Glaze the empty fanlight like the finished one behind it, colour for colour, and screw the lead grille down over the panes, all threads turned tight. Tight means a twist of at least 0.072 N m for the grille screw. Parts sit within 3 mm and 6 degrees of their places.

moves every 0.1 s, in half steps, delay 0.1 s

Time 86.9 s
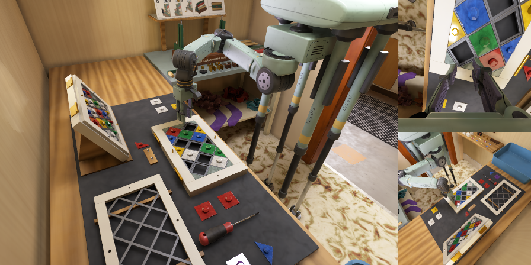C538 R485636450500600500427500431034e529580529

R442500581
R441502583
R442500584
R444500583
R442500581
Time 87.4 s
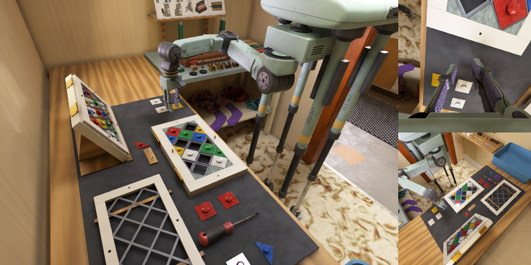C538 R470636473501600500427500431034e536583533

R441500583
R442502581
R444504583
R442508584
R447516575
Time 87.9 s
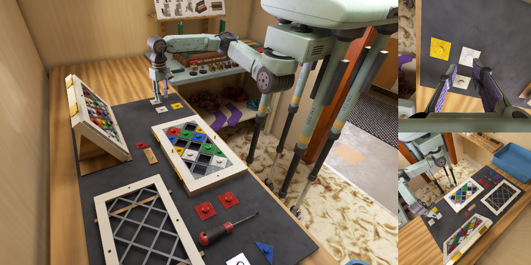C538 R454637495501600500427500432034e536584533

R453524562
R469528540
R484528518
R494524505
R499514502
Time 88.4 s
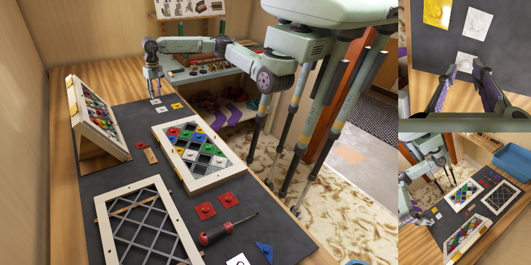C538 R445643509501600500427500431034e532587531

R500506500
hold
hold
hold
R500512497
R499524494
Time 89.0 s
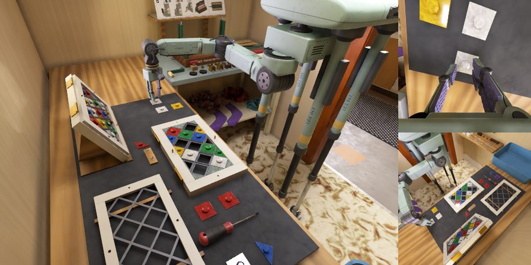C538 R444645510500600500427500431034e532588532

R500524497
R500518500
hold
R500504500
R500502500499500502466
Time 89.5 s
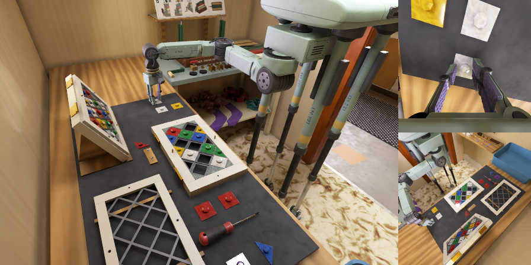C538 R444650509500600500427500432034e532590532

hold
hold
hold
hold
hold
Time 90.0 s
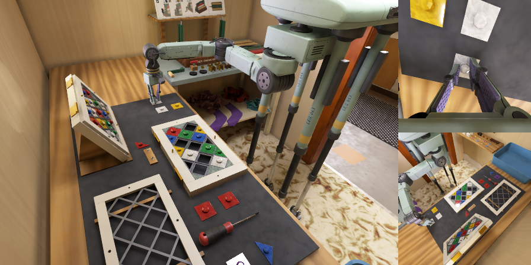C538 R444650509499600500427499432021e532591532

hold
hold
R500498500
R500488500
R502476497500498500500
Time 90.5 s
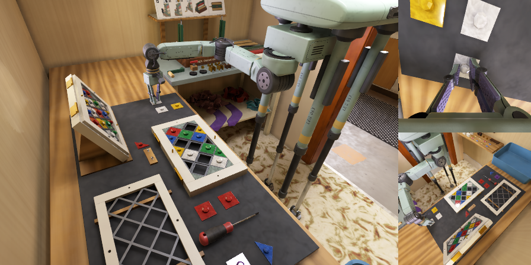C538 R444650509500600500427499432020e532591532

R509460487500488500500
R520450475501480498500
R536450452501476498500e515480506
R552462431500476500500e520490510
R560476420500476500500
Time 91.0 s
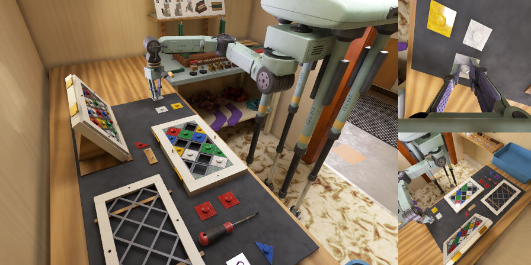C538 R449640503500600500436500423020e534586533

R563488415498474499500
R563496415498474499500
R564500413500474497500
R564500413500474497500
R563500412498476499500
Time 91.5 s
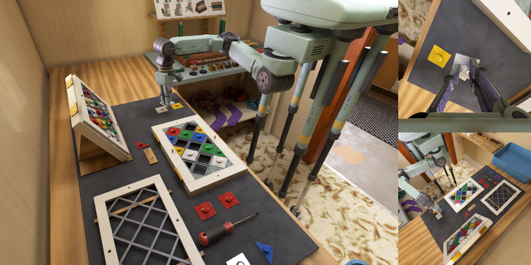C538 R467636479499600501458500409020e538584534

R564502410498474499500
R564502413498474499500
R566504412498474499500
R560504415498474499500
R552508427498474499500
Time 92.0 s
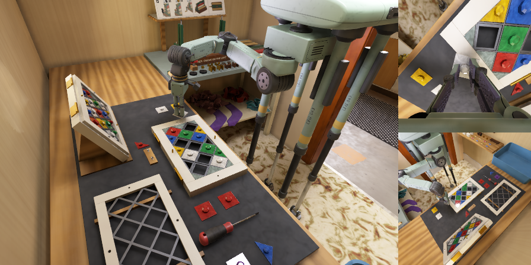C538 R482636458499600500479500402020e534583532

R543512440498476499500
R530516462500484497500
R515518479498490499500
R506514492500494500500
R501510498
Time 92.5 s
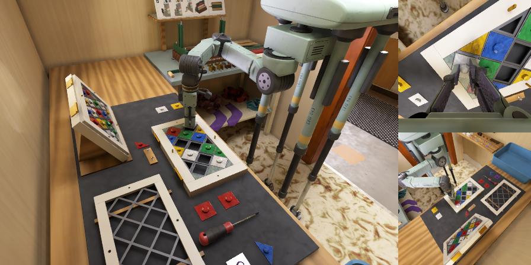C538 R492640444500600500497500400020e526585528

hold
hold
hold
R499502502498500499500
R500504503
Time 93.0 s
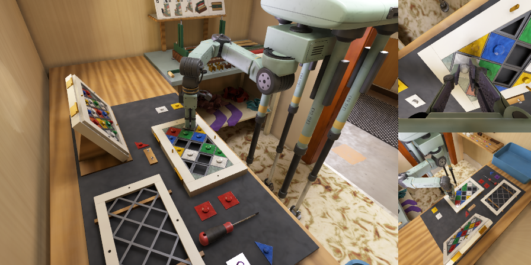C538 R492641444500600500498500400020e526585528

R500506503
R502508501
R500508500
R500506500
hold
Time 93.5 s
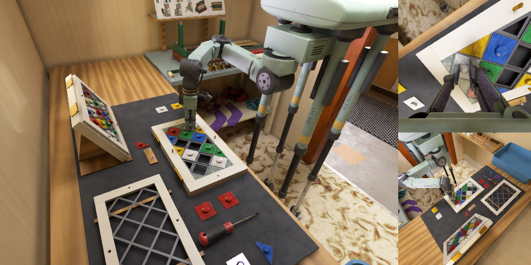C538 R492643444500600500498500400020e527586528

hold
hold
R500500500500500500510
R500500500500500500509
hold
hold
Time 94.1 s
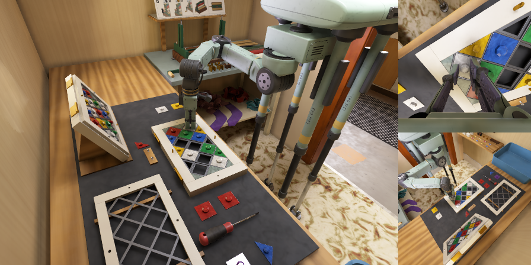C538 R493643444500600500498500400029e526586528

R500494500
R500482500
R492474511500502500505
R476472530500504500500
R457478550500506500500
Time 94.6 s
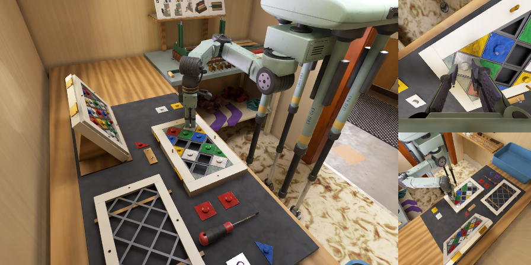C538 R492640445500600500497500400029e527585528

R442486567500506500500
R435494577500504500500
R433498580500504500500
R432500582502506501500
R432500582502506501500
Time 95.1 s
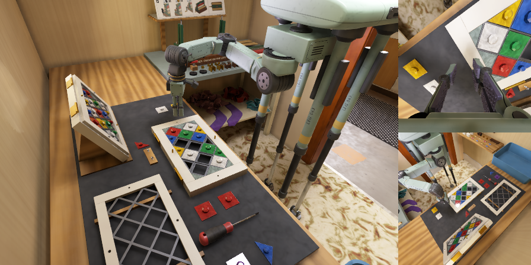C538 R477637463501600499493499400034e534585533

R433504580502504501500
R433510580502504501500
R439516572502506501500
R451524558502506501500
R465528539502504501500
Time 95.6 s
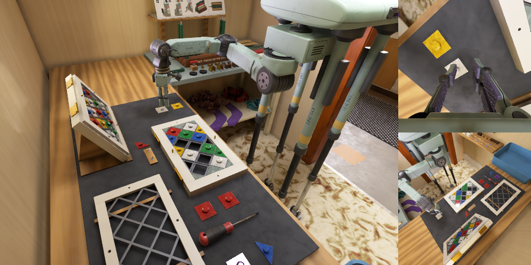C538 R460638484501600499488499401034e535587533

R482530519500504503500
R494524505500504503500
R499516502
hold
R501502498
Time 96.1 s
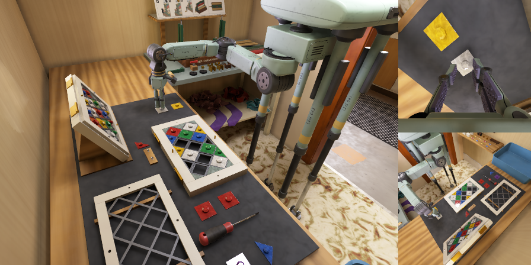C538 R455645490500600500484500401034e534590533

hold
hold
hold
R498512499
R498522499501500498500
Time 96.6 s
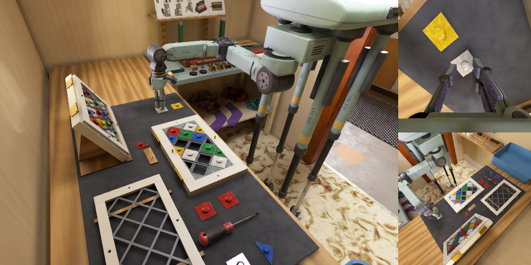C538 R455645490500600500484500401034e534590533

R498522499
R498516499
R501510498
R500506500
R500502500
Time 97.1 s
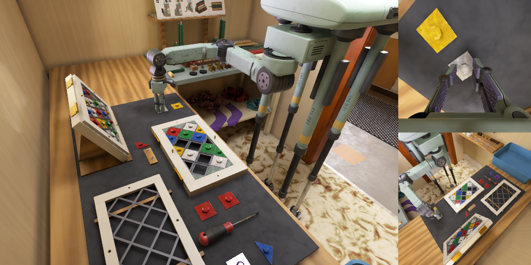C538 R455650489501600500484500401034e533592533

hold
R500500500500500500466
hold
hold
hold
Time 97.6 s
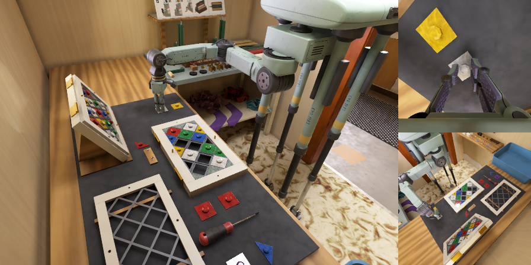C538 R455650489501600500484500401023e533592533

hold
hold
hold
hold
R500498500
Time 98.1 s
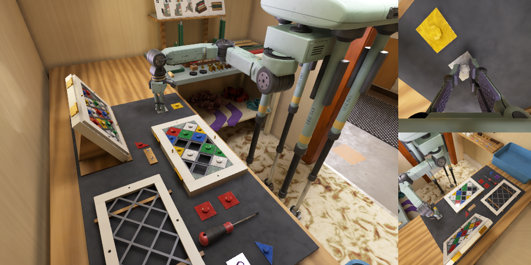C538 R455650489501600500484500401020e533592533

R500488500
R502474497500504500500
R506460485500512500500
R512450469500520500500
R522452445500524500500
